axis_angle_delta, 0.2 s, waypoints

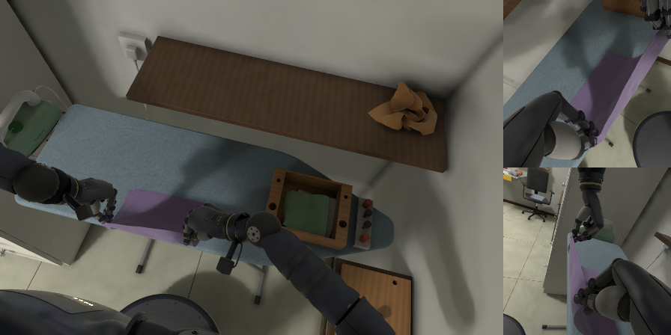R 323 -113 1028, -20 32 -93, 38 90 23, 0, tips 16 53 123, 26 49 125, 6 41 120, -10 43 56, -22 42 51. L 326 106 1023, -33 1 -94, -87 39 31, 0, tips 15 -42 124, 23 -50 126, 6 -47 125, -11 -43 56, -22 -41 51. Base. Camera 120 -253 1833, 47 5 -88, 22 -97 7

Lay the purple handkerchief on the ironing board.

right position: -1.7 -0.1 -1.4; rotation: 0.14 0.99 0.00 1.5; thumb: 0.2 1.8 -0.9; index: -0.7 -1.1 -0.5; middle: -0.1 -0.1 -0.1; ring: 0.0 0.0 0.0; little: 0.0 0.0 0.0
left position: -1.7 0.0 -1.4; rotation: 0.36 0.90 -0.23 2.1; thumb: 0.3 -2.4 -1.0; index: -0.3 1.2 -0.5; middle: -0.1 1.1 -0.6; ring: 0.0 0.0 0.0; little: 0.0 0.0 0.0
base: 0.0 0.0 0.0
